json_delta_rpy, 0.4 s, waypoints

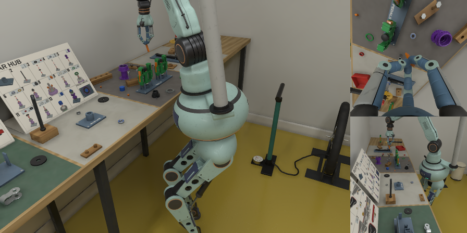R 169 -466 1011, 1 0 -100, 77 -63 0, 0, tips 0 -4 143, 10 2 147, -8 2 145. Base. Camera 109 1106 1428, -4 -86 -50, -100 7 -4

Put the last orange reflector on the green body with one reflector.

{"arm": {"position": {"x": -101.2, "y": 7.4, "z": -7.9}, "rotation": {"roll": 0.1, "pitch": 0.7, "yaw": 4.0}, "thumb": {"thumb_x": 0.0, "thumb_y": 2.0, "thumb_z": -1.0}, "index": {"index_x": -13.1, "index_y": -3.5, "index_z": -6.7}, "middle": {"middle_x": 8.8, "middle_y": -2.0, "middle_z": -4.6}}}
